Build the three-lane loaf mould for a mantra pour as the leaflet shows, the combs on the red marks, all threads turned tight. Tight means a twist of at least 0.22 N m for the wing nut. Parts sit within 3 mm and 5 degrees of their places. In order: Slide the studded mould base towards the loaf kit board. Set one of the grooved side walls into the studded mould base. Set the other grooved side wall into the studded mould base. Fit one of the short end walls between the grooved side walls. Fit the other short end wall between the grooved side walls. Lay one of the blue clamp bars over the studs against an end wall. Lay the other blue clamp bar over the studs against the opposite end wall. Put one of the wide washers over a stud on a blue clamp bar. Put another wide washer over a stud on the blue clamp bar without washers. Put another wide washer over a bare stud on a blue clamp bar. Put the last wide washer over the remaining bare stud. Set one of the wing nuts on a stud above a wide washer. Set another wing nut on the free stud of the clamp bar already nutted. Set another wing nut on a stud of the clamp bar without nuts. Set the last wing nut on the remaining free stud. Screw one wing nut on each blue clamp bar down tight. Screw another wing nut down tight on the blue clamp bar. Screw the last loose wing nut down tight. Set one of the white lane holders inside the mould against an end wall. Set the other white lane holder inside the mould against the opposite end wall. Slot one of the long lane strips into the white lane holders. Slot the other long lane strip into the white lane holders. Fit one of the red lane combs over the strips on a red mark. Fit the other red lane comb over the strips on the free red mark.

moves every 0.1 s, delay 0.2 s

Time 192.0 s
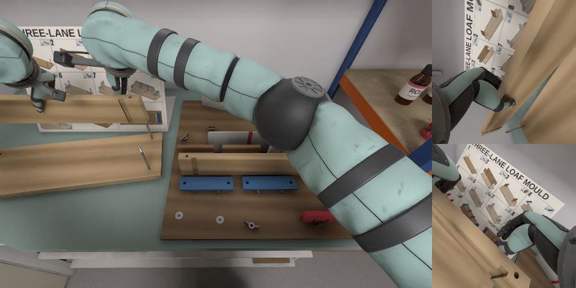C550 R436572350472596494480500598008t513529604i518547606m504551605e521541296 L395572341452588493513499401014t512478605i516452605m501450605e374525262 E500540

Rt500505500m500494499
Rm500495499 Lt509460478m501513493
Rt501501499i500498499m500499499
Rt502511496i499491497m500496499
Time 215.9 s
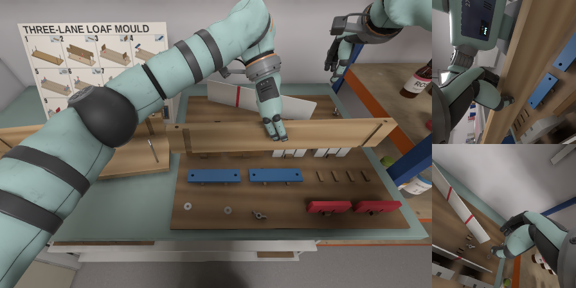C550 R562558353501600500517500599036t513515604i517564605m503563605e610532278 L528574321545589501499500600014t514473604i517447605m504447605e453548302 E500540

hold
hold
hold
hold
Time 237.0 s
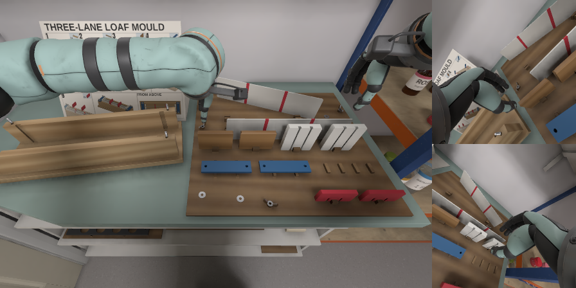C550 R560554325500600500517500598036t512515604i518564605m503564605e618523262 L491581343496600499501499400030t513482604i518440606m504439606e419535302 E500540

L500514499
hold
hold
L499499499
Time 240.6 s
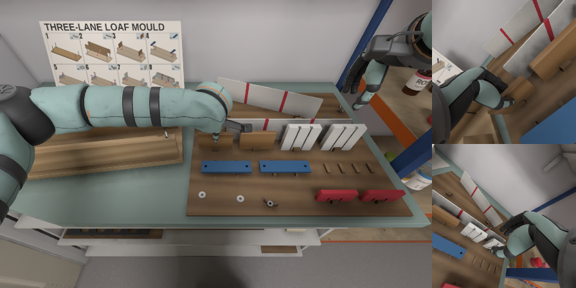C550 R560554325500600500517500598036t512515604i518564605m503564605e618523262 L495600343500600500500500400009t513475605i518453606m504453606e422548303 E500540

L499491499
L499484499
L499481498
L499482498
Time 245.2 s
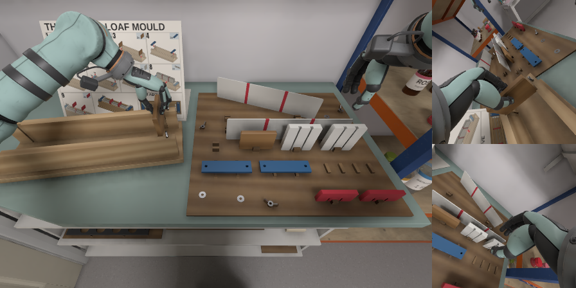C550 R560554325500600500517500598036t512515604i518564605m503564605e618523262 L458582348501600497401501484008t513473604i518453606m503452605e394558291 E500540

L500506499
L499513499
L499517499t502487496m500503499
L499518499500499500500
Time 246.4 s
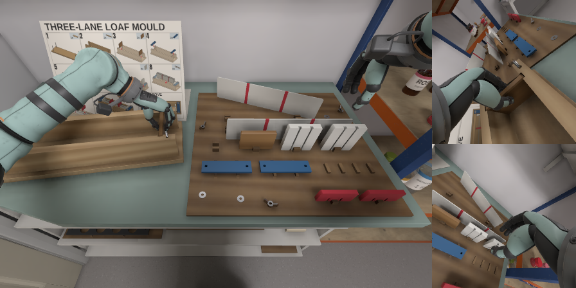C550 R560554325500600501517499598036t512515604i518564605m503564605e618523262 L458598349501600497401501483008t513473604i518453606m503452605e395567289 E500540

Lt502491497i499507497m500503499
Lt500497499i500503499m500501500
Lt500501500i500499500m500499500
Lt500501500i500498500m500498500
Lt500502500i500498500m500497500
Lt500502500i500497500m500497500
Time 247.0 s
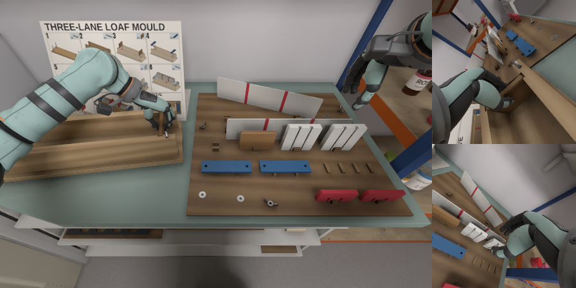C550 R560554325500600500517500598036t512515604i518564605m503564605e618523262 L458598349501600497401501483010t512474604i518452606m503451606e395567289 E500540

Lt500505500i500493500m500493500
Lt500506500i500491500m500493500
Lt500503500
hold
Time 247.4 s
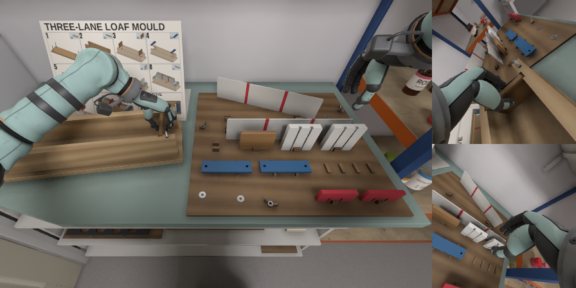C550 R560554325500600500517500598036t512515604i518564605m503564605e618523262 L458598349501600497401501483021t512478604i518446606m503445606e395567289 E500540

Li500499500
hold
L500497498
L500491498
L499484499
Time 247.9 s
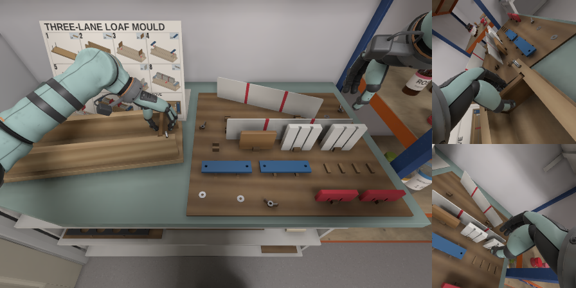C550 R560554325500600500517500598036t512515604i518564605m503564605e618523262 L458598349501600497401501483025t512480604i518442606m503442606e395567289 E500540

L499478499
L500475499
L500478499
L500484499
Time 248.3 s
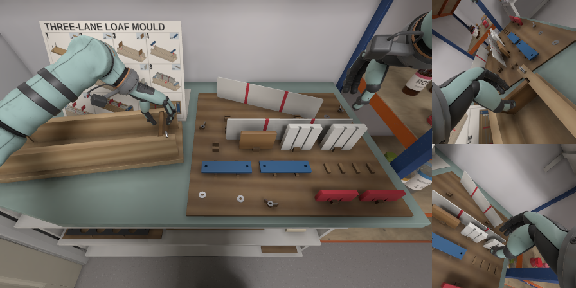C550 R560554325500600500517500598036t512515604i518564605m503564605e618523262 L458589349501600497401501483025t512480604i518442606m503442606e394562290 E500540

L500491499
hold
hold
hold
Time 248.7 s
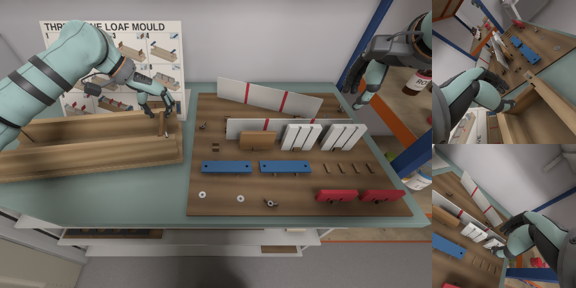C550 R560554325500600500517500598036t512515604i518564605m503564605e618523262 L458585349501600497401501483025t512480604i518442606m503442606e394560290 E500540

B500496500
B500485500
B500470500
B500457500
B500448500
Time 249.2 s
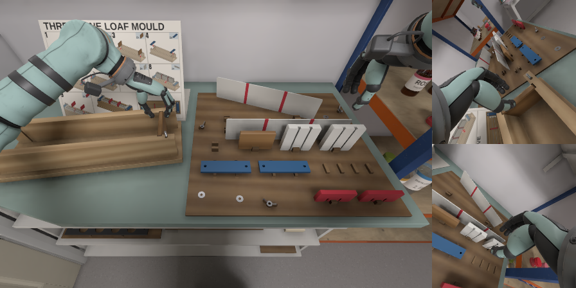C550 R560554325501600500517499598036t512515604i518564605m503564605e624523262 L459586349502600497401502483025t512480604i518442606m503442606e400560290 E500540

B500445500
B500448499
B499457499
B499470500
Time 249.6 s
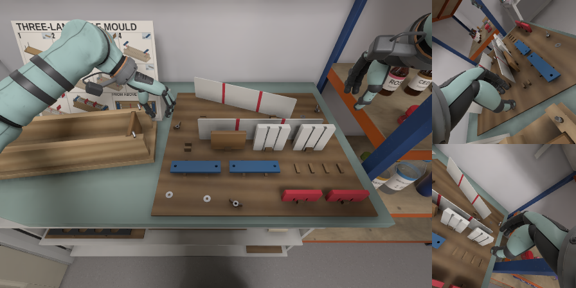C550 R560554325499600500517500598036t512515604i518564605m503564605e620523262 L458585349501600497401500483025t512480604i518442606m503442606e396560290 E500540

B500485500
hold
hold
hold
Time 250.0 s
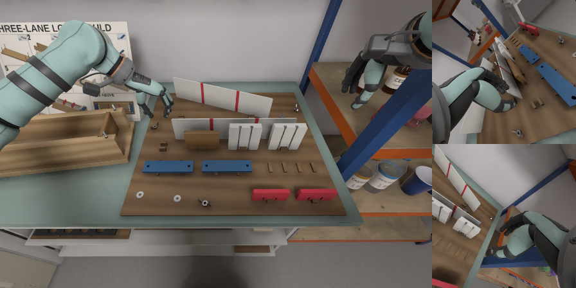C550 R558554325500600501517500599036t512515604i518564605m503564605e616522263 L457585349501600497401500483025t512480604i518442606m503442606e392560290 E500540

hold
hold
L502498498
hold
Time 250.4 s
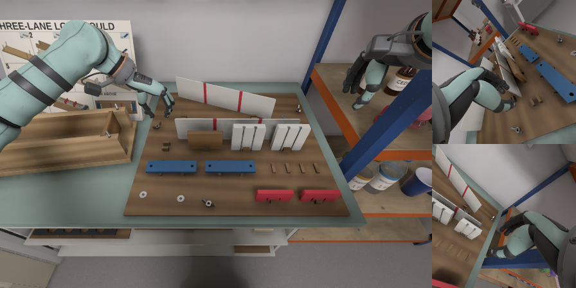C550 R560554325500600500517500598036t512515604i518564605m503564605e619523262 L458586349501600497401501483025t512480604i518442606m503442606e395560290 E500540

hold
hold
L504498498501494499500t500499500i500503500m500502500
L510497496502486498500t500498500
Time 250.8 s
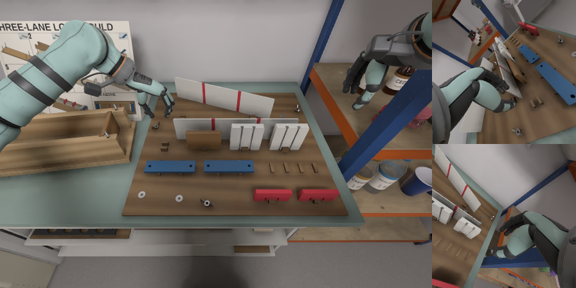C550 R560554325500600500517500598036t512515604i518564605m503564605e618523262 L458585349501600497401501483025t512480604i518442606m503442606e395560290 E500540

L516497495502478497500t501494499i500505499m500503499
L520499494502472497500t500499500i500502499m500501499
L522499494503468497500t500496499i500504499m500502499
L524499493504465496500t500500501i500499500m500501500
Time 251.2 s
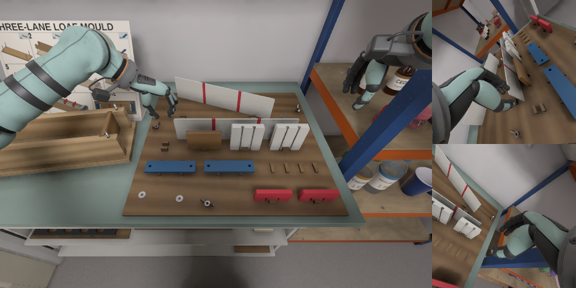C550 R560554325500600500517500598036t512515604i518564605m503564605e618523262 L463585348504600500409504459019t513476604i518446605m503445605e391560288 E500540

L526499493505464496500t500498500i500501500e508499506
L526499493505465497500t501494499i500504499m500502500e518502513
L526498493506465497500t500500501i500499500m500500501
L526498494506464497500t500501500
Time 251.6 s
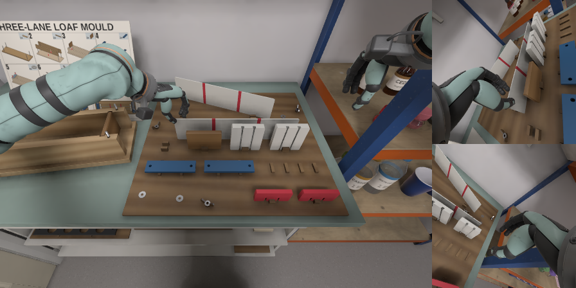C550 R560554326500600500517500598036t512515604i518564605m503564605e618523262 L474586346506599509442511419016t513475604i518447605m503446605e394559290 E500540

L524500495506467498500i500497501m500499500
L520504495505472499500
L512511496503482499500t500501500
L505516497501492500500
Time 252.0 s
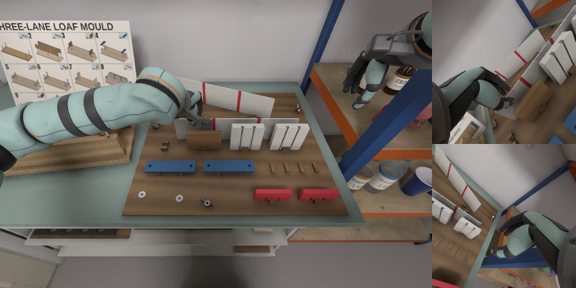C550 R560554325500600500517500598036t512515604i518564605m503564605e618523262 L485586344502598520489521403016t513475604i518446605m503446605e410558299 E500540

L500511498
hold
hold
hold
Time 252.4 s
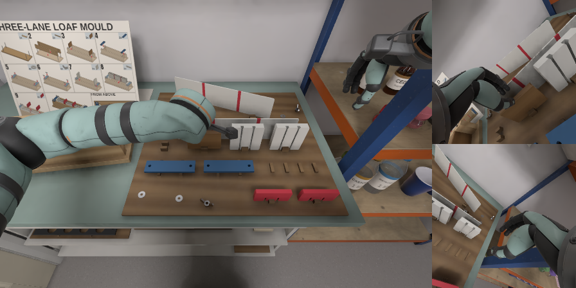C550 R560554325500600500517500598036t512515604i518564605m503564605e618523262 L487591343499597522500522403017t513475604i518446605m503446605e413560300 E500540

L499505499
L499513499501501499500
L499514499
L498512499
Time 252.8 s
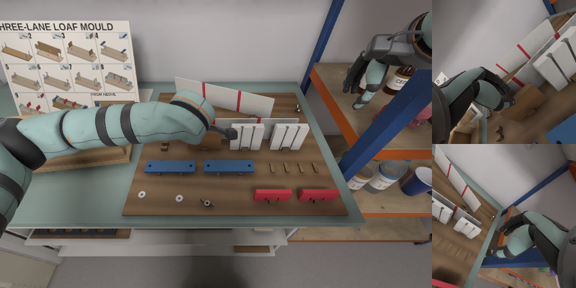C550 R560554325500600500517500598036t512515604i518564605m503564605e618523262 L487593343500597522500522403017t513475604i518446605m503446605e413563299 E500540

L499507499
hold
L499498499
Lt500497500i500503500m500502500
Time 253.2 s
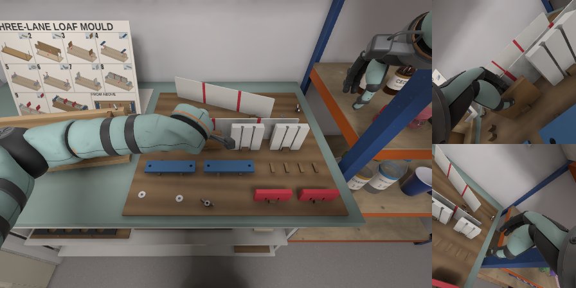C550 R560554325500600500517500598036t512515604i518564605m503564605e618523262 L487598343500597523499523403017t513475604i518446605m503446605e413565298 E500540

Lt500495500i500505500m500505500
Li500505500
Lt500496500i500506500m500505500
Lt500501500i500501500m500505500
Lt500495499i500503499m500501500
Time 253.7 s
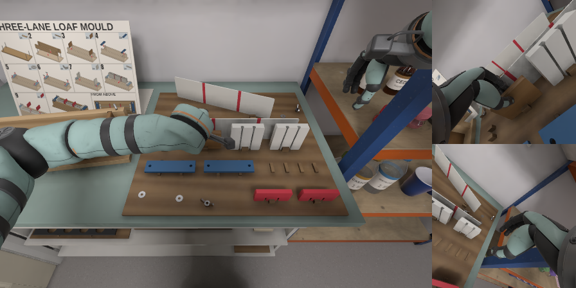C550 R560554325500600500517500598036t512515604i518564605m503564605e618523262 L487598343500597523500523403010t513473605i518450606m503449605e412565298 E500540

Lt501490497i500505498m500501499
Lt501485495i499508497m500501498
L499497499m501503498
L499491499i499509497m501505498
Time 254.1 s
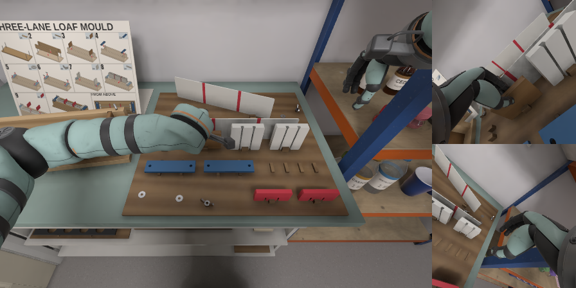C550 R560554325500600500517500598036t512515604i518564605m503564605e618523262 L487598343500597523500523403009t513472605i518451606m503450606e412565299 E500540

L500484499
L500482498
L499483498
L499488499
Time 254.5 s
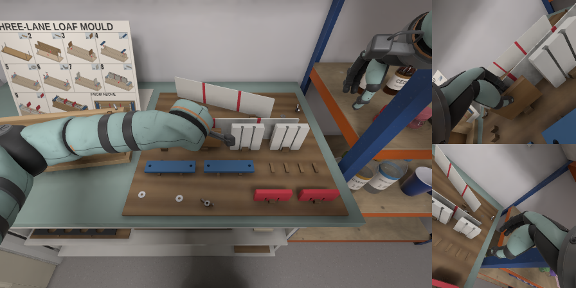C550 R560554325500600500517500598036t512515604i518564605m503564605e618523262 L487594343500597523500523403008t513471604i517451606m504450605e413562299 E500540

hold
hold
hold
L499487499
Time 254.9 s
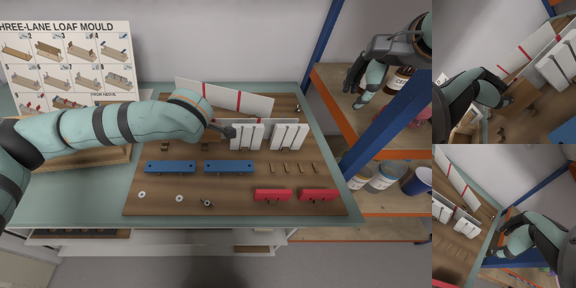C550 R560554325500600500517500598036t512515604i518564605m503564605e618523262 L487590343500597523500523403008t513471604i517451606m504451605e413561299 E500540

L498474498
L492462498500498500500
L483453498500495500500
L468455497500490500500
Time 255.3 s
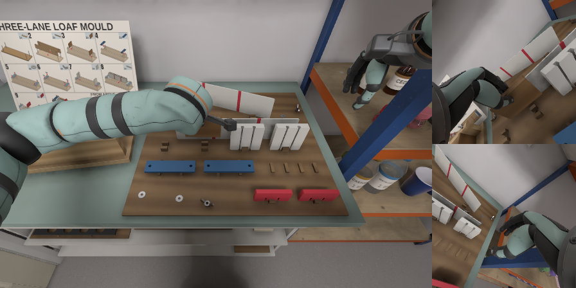C550 R560554325500600500517500598036t512515604i518564605m503564605e618523262 L486583343500597523500523403008t513471604i517451606m504451605e412558300 E500540

L453465497500486500500
L443478496499483500500
L438490496499481500500
L436497496500480500500
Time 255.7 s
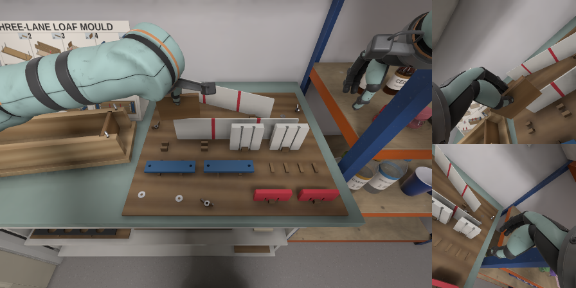C550 R560554325500600500517500599036t512515604i518564605m503564605e618523262 L467566342496597522519523405008t513471604i517451606m504451605e401542295 E500540

L436499496500480500500
L435499496499480501500
L435499496499480501500
L436500496500481500500
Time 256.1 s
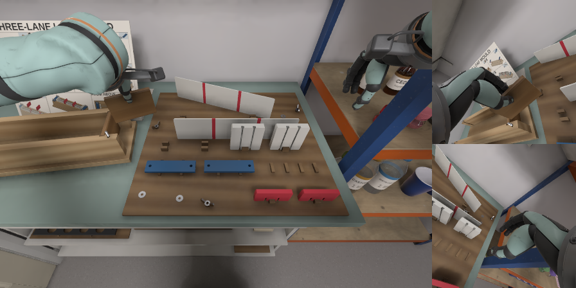C550 R560554325500600500517500599036t512515604i518564605m503564605e618523262 L439565341490597520547522414008t513471604i517451606m504451605e385536283 E500540

L436500497500481500500
L436499497500480501500
L437499496500480501500
L437499496500480501500
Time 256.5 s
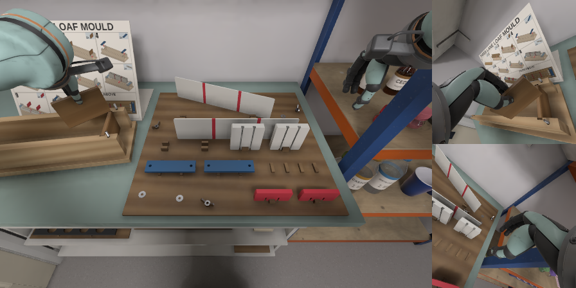C550 R560554325500600500517500599036t512515604i518564605m503564605e618523262 L414565340486598517567522429008t513471604i517451606m504451605e377534272 E500540

L436499496500480500500
L436499496500481500500t502488496
L436499496500481501500
L436499496500481501500
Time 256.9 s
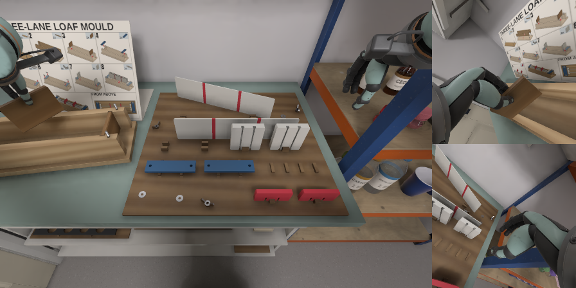C550 R560554325500600500517500599036t512515604i518564605m503564605e618523262 L386565338482598512585521452008t513471604i517451606m504451605e371532261 E500540

L437499497500481501500
L437498497500480501500
L437499496500480501500
L437499496500481501500
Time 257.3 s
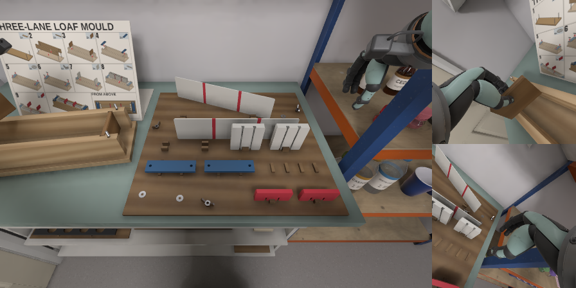C550 R560554326500600501517499598036t512515604i518564605m503564605e619523262 L355565337480598505596521482008t513471604i517451606m504451605e369533257 E500540

L439501496500482501500
L447508497500484501500
L459515497500487501500
L477518498500493502500
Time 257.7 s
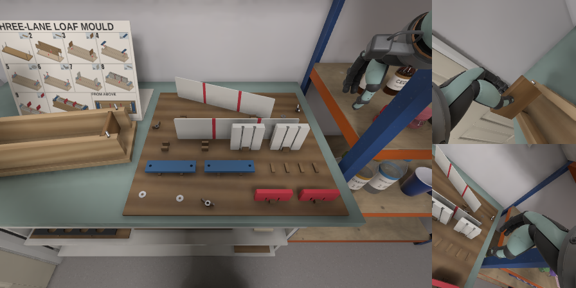C550 R560554326500600501517499598036t512515604i518564605m503564605e619523262 L331566335480598499598520506008t513471604i517451606m504451605e370535261 E500540

L492518498500498502500
L499510498
L501502499
hold
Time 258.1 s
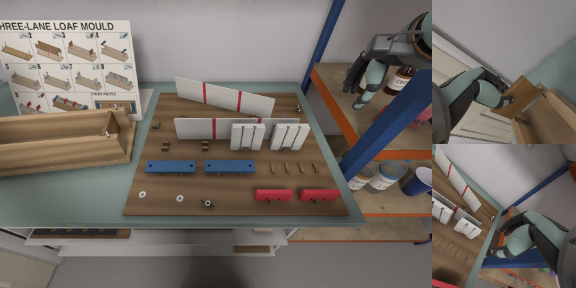C550 R560554325500600500517500598036t512515604i518564605m503564605e619523262 L322574334479598497597521515008t513471604i517451606m504451605e372540265 E500540

hold
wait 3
L502497498
hold
hold
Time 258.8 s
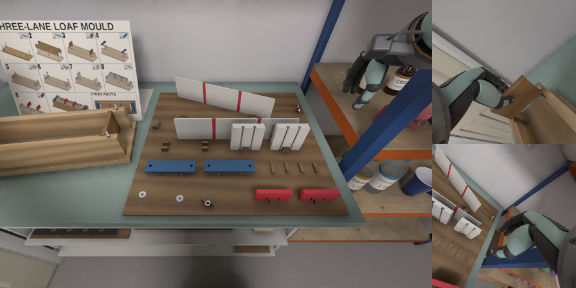C550 R560554325500600500517500598036t512515604i518564605m503564605e619523262 L322575335479598497597522515008t513471604i517451606m504451605e372540265 E500540

hold
L503501499501501498500
L503505499500502497500
L502506498
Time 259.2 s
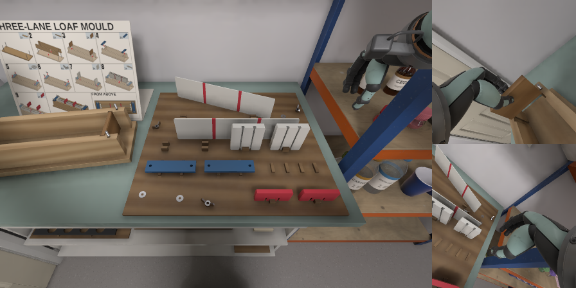C550 R560554325500600500517500598036t512515604i518564605m503564605e619523262 L323575335480598498597520514008t513471604i517451606m504451605e371540265 E500540

L502506498
L501505499
L501505499
hold
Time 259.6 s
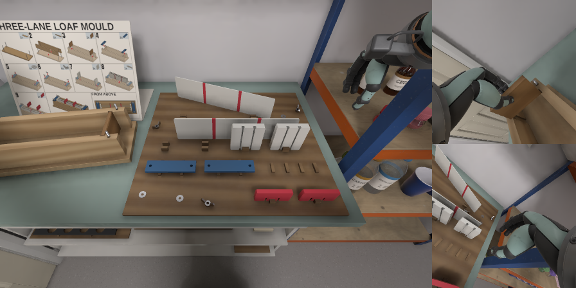C550 R560554325500600500517500598036t512515604i518564605m503564605e619523262 L323578335481598498597519513008t513471604i517451606m504451605e371541265 E500540

hold
hold
hold
L500507497502500499500
L500515497503500499500
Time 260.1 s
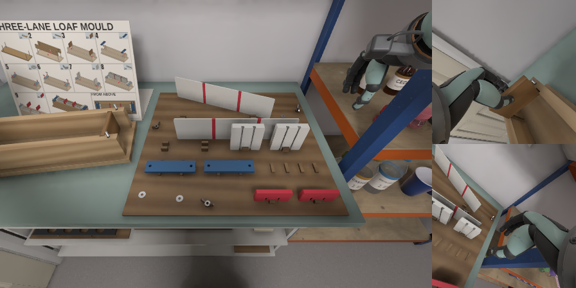C550 R560554325500600500517500598036t512515604i518564605m503564605e618523262 L323579335481598498597519513007t514471604i517451606m504451605e371541265 E500540

L500520496502500500500t498489496m499504498
L500521496502500500500
L500522496503500499500
L500523497503500499500
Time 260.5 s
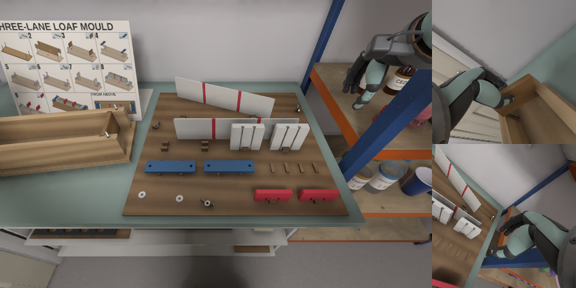C550 R560554325500600500517500598036t512515604i518564605m503564605e618523262 L323584335482598501597518513007t515470604i517451606m504451605e370543263 E500540

L500521499503500499500
L500517499
L500511499
Lt501489497
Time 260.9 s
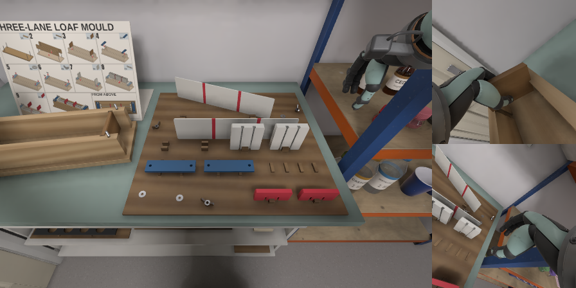C550 R560554326500600501517499599036t512515604i518564605m503564605e618523263 L323593335482598506598517514007t512470604i517451606m503450605e369546262 E500540

L500508499501501499500
hold
hold
L500502500
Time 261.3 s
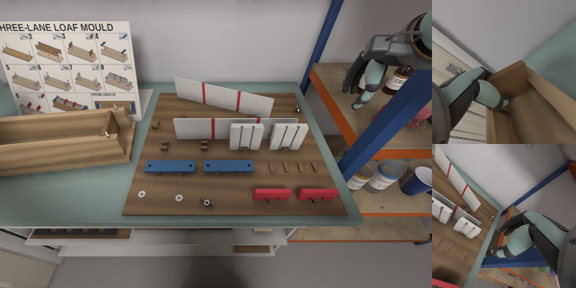C550 R560554326500600500517500598036t512515604i518564605m503564605e618523263 L322594334483598506598517514007t513469604i517450606m503450605e368546262 E500540

L500497500
L500493499502500500500
L500490499504500501500
L501491498506500501500
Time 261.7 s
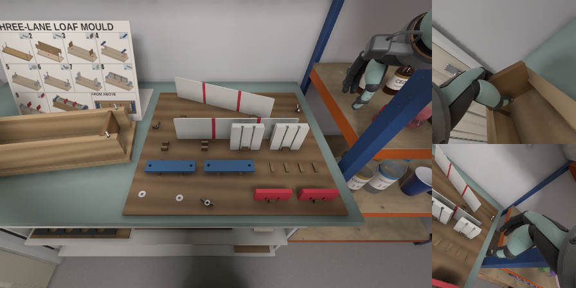C550 R560554326500600500517500599036t512515604i518564605m503564605e618523263 L323593334483598506598516513007t512470604i517450606m503450605e369545261 E500540

L502493497508499501500t502488496
L501494498508500501500
L501495499508500501500
L501495499508500501500
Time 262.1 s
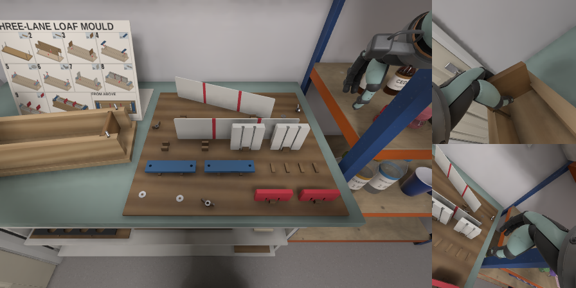C550 R560554325500600500517500598036t512515604i518564605m503564605e619523262 L323590334482597514598516515007t512470604i517451606m503450605e368543257 E500540

L501495498508500501500
L501495498508500501500
L501495498508500501500
L501496498507500501500
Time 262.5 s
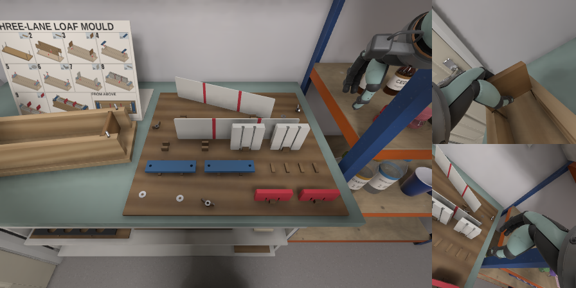C550 R560554326500600500517500598036t512515604i518564605m503564605e619523262 L323589334480594527597516517007t513470604i517451606m503450605e366541252 E500540

L501496498506500501500
hold
hold
hold
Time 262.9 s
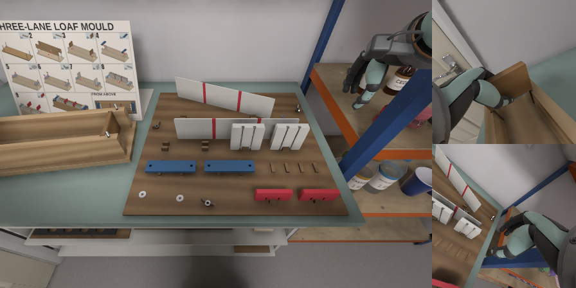C550 R560554326500600500517500598036t512515604i518564605m503564605e619523262 L323588335479591535597515519007t513470604i517451606m503450605e365539250 E500540

L501498499500500499500
L501498498500501498500
L500498498499501498500
L500499498499501498500
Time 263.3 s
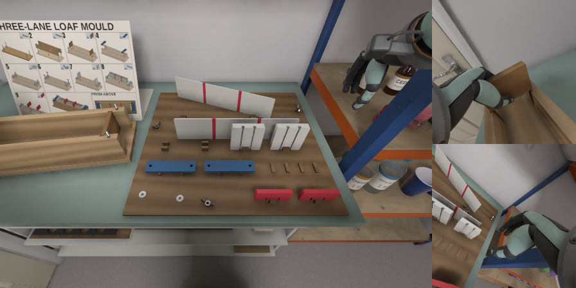C550 R560554326500600500517500598036t512515604i518564605m503564605e619523262 L323588335480591536597514519007t513470604i517451606m503450605e365539249 E500540

L500501499
L500503499
L501504499
L501503499
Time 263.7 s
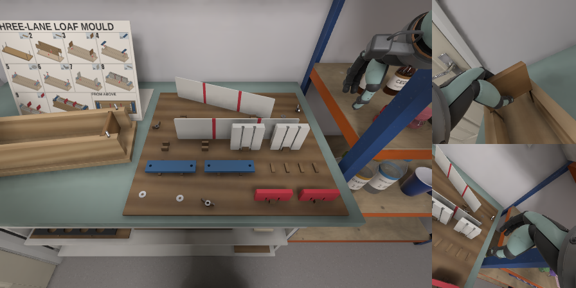C550 R560554326500600500517500598036t512515604i518564605m503564605e619523262 L323589334482592535598512517007t513470604i517451606m503450605e365539249 E500540

L501503499
L501503499
L501501499
hold
